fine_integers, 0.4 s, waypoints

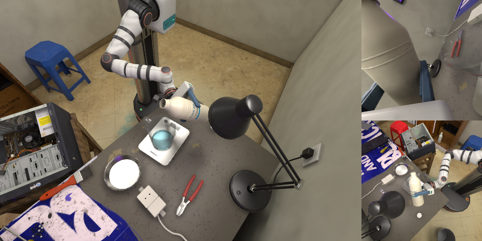R 501 -446 939, 82 -57 5, -33 -54 -77, 77. Camera 669 -783 1515, -25 47 -84, 84 54 5
50123,-44620,93908,-14964,13830,-21289,7694

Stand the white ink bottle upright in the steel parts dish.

48922,-57718,102797,-16662,12848,-26355,6736
